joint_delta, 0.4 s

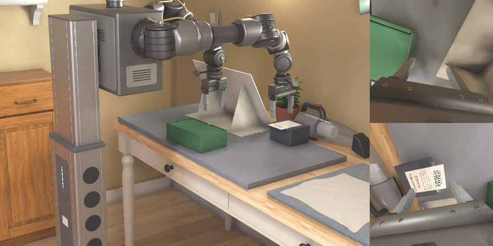R joints 95 13 -119 56 -66 17 47, 673 -222 154, 7 0 -100, -100 2 -7, 85. L joints 98 -1 -118 85 -63 10 94, 523 27 146, 0 0 -100, 99 14 0, 80. Torso joints 775. Base. Camera -856 -1643 733, 57 77 -29, 81 -59 1

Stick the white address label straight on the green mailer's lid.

R469503501493520479506500 B500500500
